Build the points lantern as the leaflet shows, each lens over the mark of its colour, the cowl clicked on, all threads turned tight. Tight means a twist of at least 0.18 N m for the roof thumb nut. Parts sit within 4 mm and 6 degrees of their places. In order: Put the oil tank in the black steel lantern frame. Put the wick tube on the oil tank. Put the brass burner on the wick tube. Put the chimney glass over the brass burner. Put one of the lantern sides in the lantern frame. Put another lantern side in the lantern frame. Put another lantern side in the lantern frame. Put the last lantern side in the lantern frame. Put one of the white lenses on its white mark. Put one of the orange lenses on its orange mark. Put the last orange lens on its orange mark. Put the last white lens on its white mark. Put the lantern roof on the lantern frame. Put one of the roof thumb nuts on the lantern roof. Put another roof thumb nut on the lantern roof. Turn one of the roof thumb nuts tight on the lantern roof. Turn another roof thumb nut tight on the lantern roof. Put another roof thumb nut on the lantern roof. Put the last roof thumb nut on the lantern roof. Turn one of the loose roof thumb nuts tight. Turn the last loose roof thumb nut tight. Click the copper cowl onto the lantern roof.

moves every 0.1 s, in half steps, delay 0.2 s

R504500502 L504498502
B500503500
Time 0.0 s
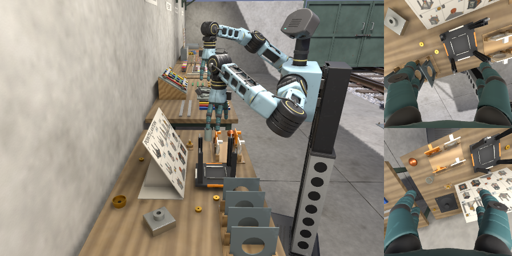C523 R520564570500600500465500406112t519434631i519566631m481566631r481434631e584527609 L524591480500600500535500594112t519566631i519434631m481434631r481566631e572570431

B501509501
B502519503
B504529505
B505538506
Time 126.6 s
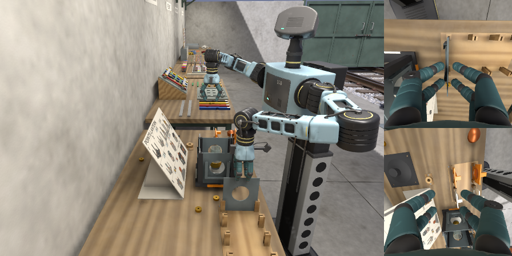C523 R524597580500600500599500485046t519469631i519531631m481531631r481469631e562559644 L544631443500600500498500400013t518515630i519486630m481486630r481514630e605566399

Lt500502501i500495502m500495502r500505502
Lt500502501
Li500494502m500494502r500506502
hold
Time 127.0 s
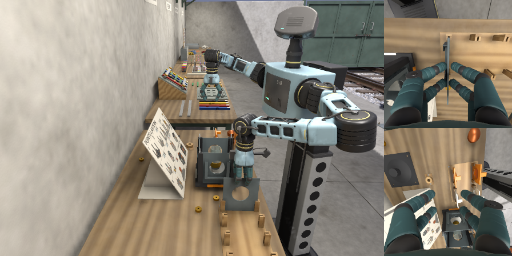C523 R524597580500600500599500485046t519469631i519531631m481531631r481469631e562559644 L544636443500600500498500400008t518513630i519489630m481489630r481511630e605567399

hold
Lt500495500i500505500m500505500r500495500
hold
Lt500495500i500505500m500505500r500495500
Lt500495500i500505500m500505500r500495500
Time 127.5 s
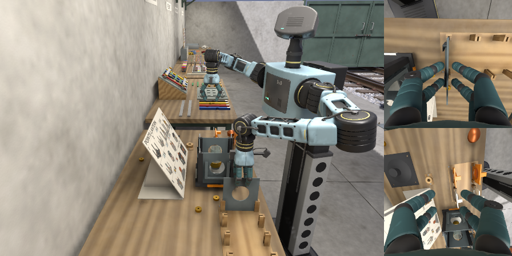C523 R524597580500600500599500485046t519469631i519531631m481531631r481469631e562559644 L544636443500600500498500400010t518513631i519487631m481487631r481513631e605567399

Lt500495500i500505500m500505500r500495500
Lt500495500i500505500m500505500r500495500
L501492501t500496498i500506497m500506497r500494497
L501480501t500489494i500518490m500518490r500483491
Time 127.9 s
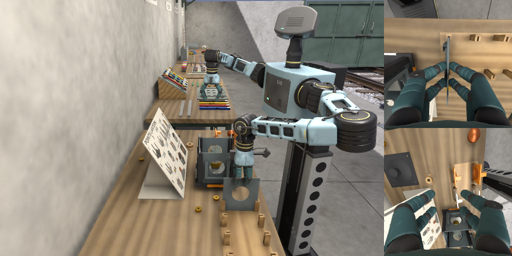C523 R524597580500600500599500485046t519469631i519531631m481531631r481469631e562559644 L544636443500600500498500400000t518508632i519492632m481491632r481508631e605567399

L501452501t500482489i500528482m500528482r500473483
L503418500t500481488i500529480m500529480r500471480
L501386499500500500500r500472481
L501364499i500528481
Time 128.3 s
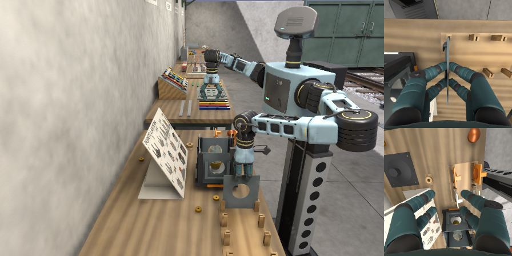C523 R524597580500600500599500485046t519469631i519531631m481531631r481469631e562559644 L544631443500600500498500400000t518506630i519493631m481493631r481506631e605566399

L500352506501504499500t500482490m500528481
L501346516500512497500
L501350541500532497500e454450513
L501360574500558497500e429442524
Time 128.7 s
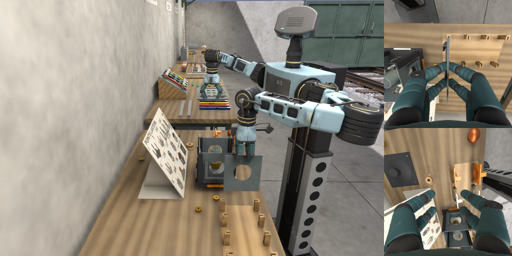C523 R524597580500600500599500485046t519469631i519531631m481531631r481469631e562559644 L544609444500600500497500400000t518506630i519494630m481493631r481506630e606562399

L499382609499584496500e404438536
L500412639499608496500e384440553
L501446657497622494500e371448571
L502474667499630493500e368456588
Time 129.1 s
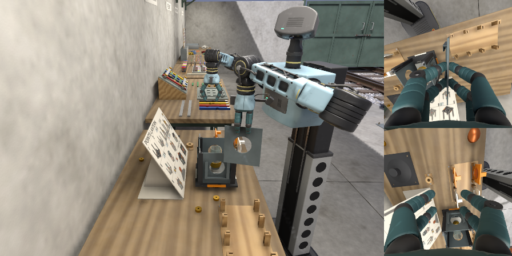C523 R524597580500600500599500485046t519469631i519531631m481531631r481469631e561559644 L544587456502600499465500406000t518506630i519494630m481493631r481506630e596553402

L504490666497630494500e372468601
L504496660497626494500e383476609
L504500637499610496500e409478604
L503502608500586497500e440474585
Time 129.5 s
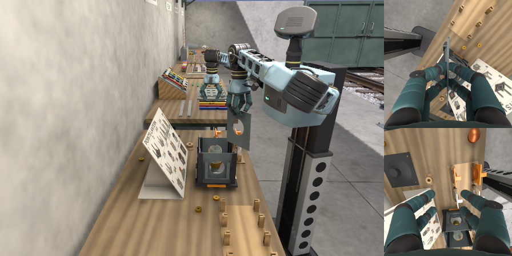C523 R524597580500600500599500485046t519469631i519531631m481531631r481469631e561559644 L544583482503600495412501453000t518506630i519494630m481493631r481506630e575545415

L504510571500556500500e468478556
L504522535501530501500e484492527
L504532513e491506508
L503534503e494512500
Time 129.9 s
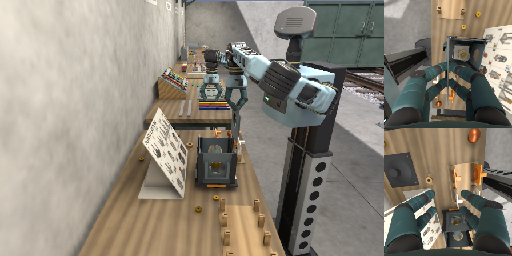C523 R524597580500600500599500485046t519469631i519531631m481531631r481469631e561560644 L544583500502600492400502498000t518506630i519494630m481493631r481506630e563541430

L501526499
L501514499
hold
hold
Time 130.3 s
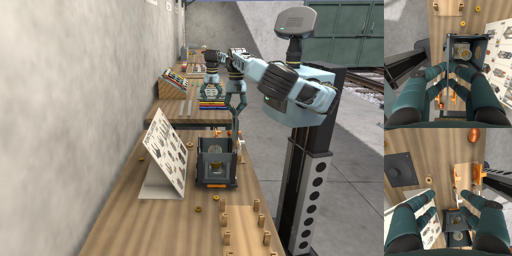C523 R524597580500600500599500485046t519469631i519531631m481531631r481469631e562559644 L544589500502600492400502502000t518506630i519494630m481493631r481506630e562542431

hold
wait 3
L504500496
hold
hold
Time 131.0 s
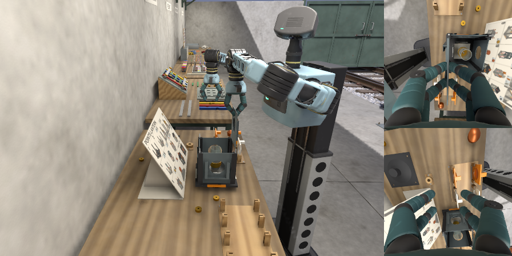C523 R524597580500600500599500485046t519469631i519531631m481531631r481469631e562560644 L544589500501600492400502502000t518506630i519494630m481493631r481506630e562542431

hold
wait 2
L501502499501500499500
L501506499
L501510499501502499500
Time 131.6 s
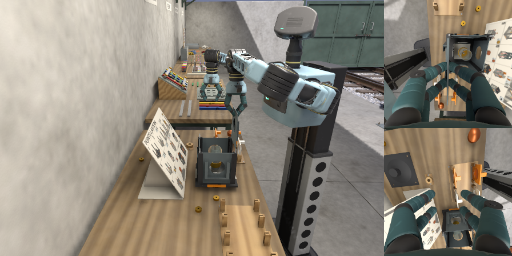C523 R524597580500600500599500485046t519469631i519531631m481531631r481469631e562560644 L544589500501600492400502502000t518506630i519494630m481493631r481506630e562542431

L503512497
L503512497t500483491m500529481
L503510500
L503508503
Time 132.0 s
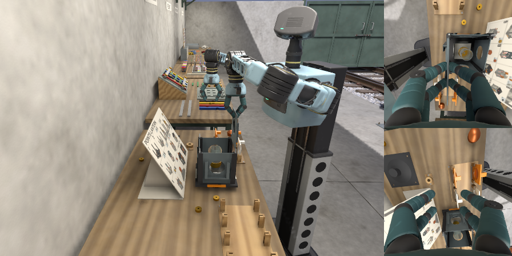C523 R524597580500600500599500485046t519469631i519531631m481531631r481469631e562560644 L544591500502600493400502502000t518506630i519494630m481493631r481506630e562544430

L504506507
L503506506
L503508500503500500500
L502510496
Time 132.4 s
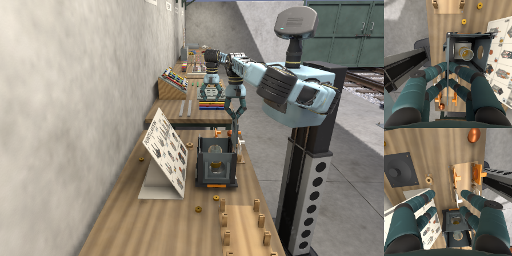C523 R524597580500600500599500485046t519469631i519531631m481531631r481469631e562560644 L544593501502600493400502502000t518506630i519494630m481493631r481506630e561544431

L503512492504500502500
L503510492504500502500
hold
hold
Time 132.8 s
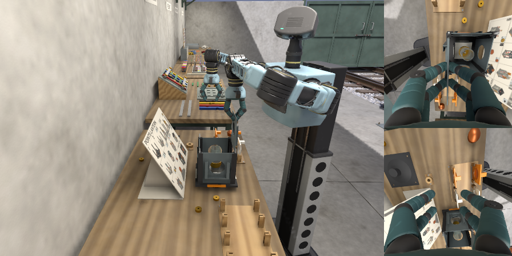C523 R524597580500600500599500485046t519469631i519531631m481531631r481469631e562560644 L544595500502600495400502502000t518506630i519494630m481493631r481506630e561546430

hold
L503526492506500500500
L503558486510500499500
L502594484510500499500e509548469
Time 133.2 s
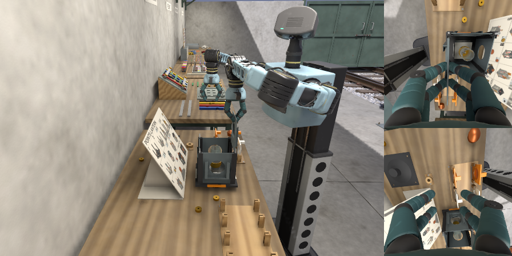C523 R524597580500600500599500485046t519469631i519531631m481531631r481469631e562560644 L544596500502600496400502502000t518506630i519494630m481493631r481506630e562546429

L503616489e502550482
L503620494
L504614499
L504594499
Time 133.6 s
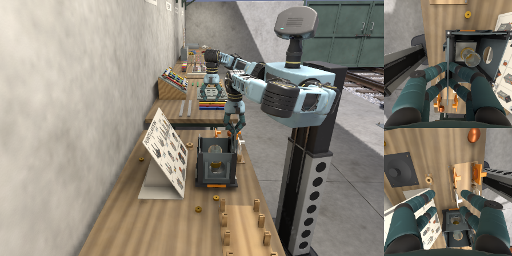C523 R524597580500600500599500485046t519469631i519531631m481531631r481469631e562560644 L543611498503600500400503503000t518506630i519494630m481494631r481506630e563553425

L504574499
L504550499
L503532500
L503516500
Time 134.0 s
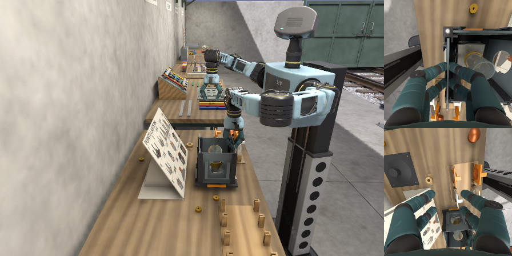C523 R524597580500600500599500485046t519469631i519531631m481531631r481469631e562560644 L544627498503600500400503503000t518506630i519494630m481493631r481506630e562561425

L501506499
hold
hold
R506498492500490500500t500504500i500495500m500495500r500505500 Lt500491496i500515492m500516492r500485492
R510500482500474500500 Lt501500500i500501500m500499500r500499500
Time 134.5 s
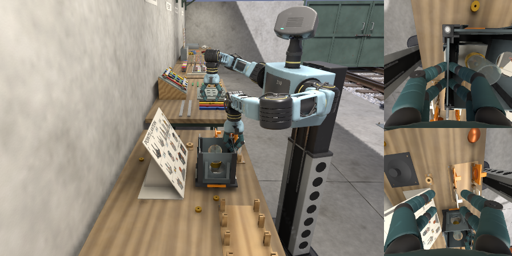C523 R524597580500600500599500485046t519469631i519531631m481531631r481469631e562560644 L544630498503600500400503503000t518506630i519494630m481493631r481506630e561563425

R521506464499448499500t500501500i500499500m500499500r500501500 L503498497t500502500i500498500m500498500r500502500
R528516448497422500500t500503500i500495499m500495499r500505499e475484485 Lt500504500i500496500m500496500r500504500
R535538433496398498500t500499500i500499500m500500501r500501500e465480478 L503498497t500510500i500490500m500490500r500511500
R540566423496382498500t500503500i500495499m500495499r500505499 L501494499t500511500i500489500m500489500r500512500
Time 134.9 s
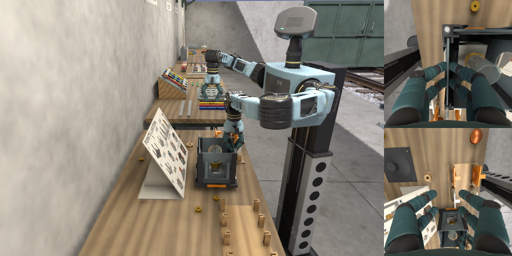C523 R525597578500600500600500497039t519472631i519527631m481527631r481472631e560559644 L544630498503600500400502503000t519508630i519492631m481491631r481508631e561563425

R543596417496374498500t500499500i500501500m500501500r500499500 L503482500t500507500i500492500m500492500r500508500
R544618416496372498500t500503500i500495500m500495499r500504500 L503464500
R543632417494372497500t500500501i500501501m500501501r500499501 L503432500t500500501m500499500
R543636420496378496500e412518426 L503402497e509454497
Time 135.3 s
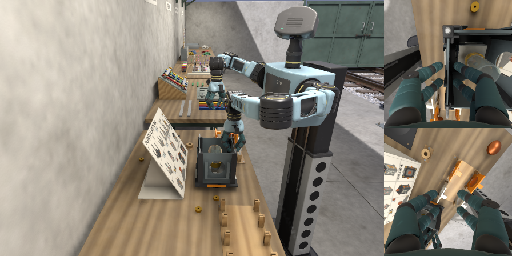C523 R531606566502600499583499556035t519474631i519525630m481525631r481475630e553556639 L544629498502600500400502503020t519519630i519482631m481482631r481518631e561563425

R540630432496394496500e421524423 L505374485500496500500e520440486
R534616446496416498500i500502500 L509364466500490500500e536436474
R523590464497444500500m500501500r500499500 L518378430500478500500
R515562480497470500500 L528404396500468500500
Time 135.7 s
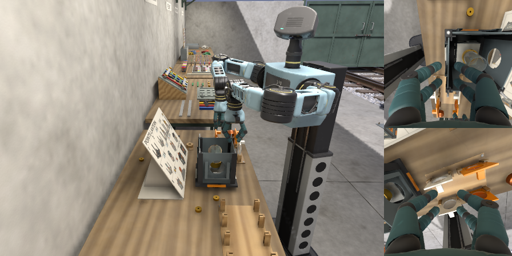C523 R537628553505600500527499596035t519474631i519525631m481525631r481475631e539558628 L544615498502600500400502502022t519519631i519481631m481481631r481519631e563556424

R507532490499488501500 L534440362500458500500
R504514496499496501500 L539468341499452501500
L542488330497448500500
L543496328497446500500
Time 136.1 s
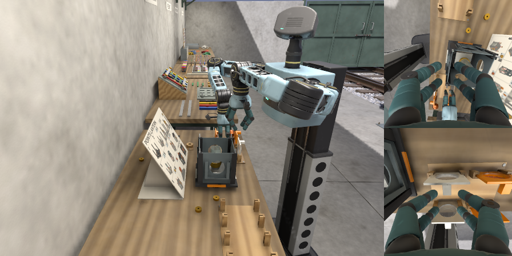C523 R540641549506600500503500600036t519474632i519526631m481526631r481474631e533563621 L547598483501600501401501487022t519519631i519481631m481481631r481519631e576551413

L542500338497448500500
L538500352497454500500
L531500385496464498500
L521500418496474498500
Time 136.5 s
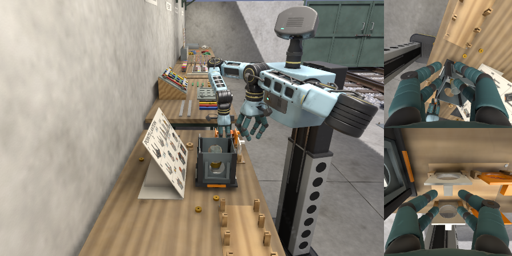C523 R540641548505600500502500600037t519474632i519526631m481526631r481474631e533563621 L553596455500600502409501458022t519519631i519481631m481481631r481519631e603557400

L512500455
hold
L503500494
hold
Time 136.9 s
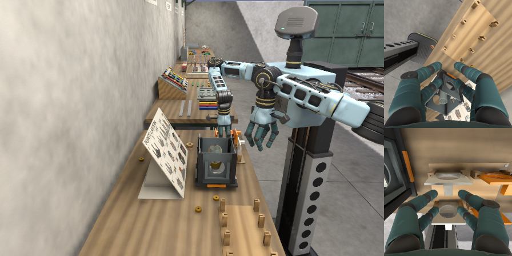C523 R540641548505600500502500600037t519474632i519526631m481526631r481474631e533563621 L557596439500600501417500444022t519519631i519481631m481481631r481519631e618561398

hold
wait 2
L501498504
hold
L501498504
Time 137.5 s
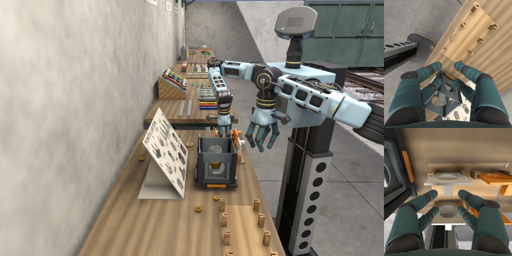C523 R540641548505600500502500600037t519474632i519526631m481526631r481474631e533563621 L557596438500600500418500443022t519519631i519481631m481481631r481519631e618561398

hold
hold
R499512501t500503499i500497499m500497499r500503499
R499526501t500506498i500492498m500491498r500508498
R499532501t500502500i500498500m500498500r500502500
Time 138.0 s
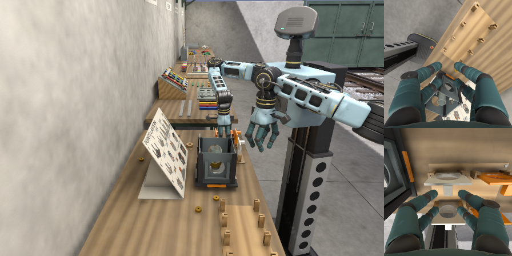C523 R540641548505600500502500600037t519474632i519526631m481526631r481474631e533563621 L557596439500600500418500443022t519519631i519481631m481481631r481519631e618561398

R501526501t500504499i500494499m500494499r500506499
R501516501t500500501i500500501m500499500r500500501
Rt500504499i500494499m500494499r500506499
Rt500499501i500502501m500502501r500498501
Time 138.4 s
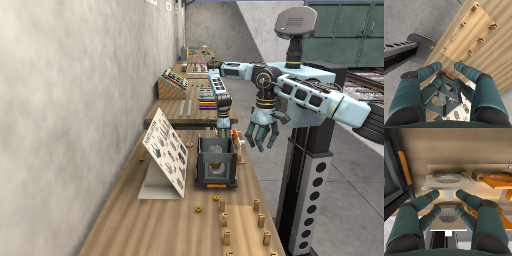C523 R539646548505600500502500600028t519478631i519522630m481521631r481478630e532565620 L557596439500600500418500443022t519519631i519481631m481481631r481519631e618561398

hold
hold
Rt500505500i500496500m500496500r500504500
Rm500495500r500505500
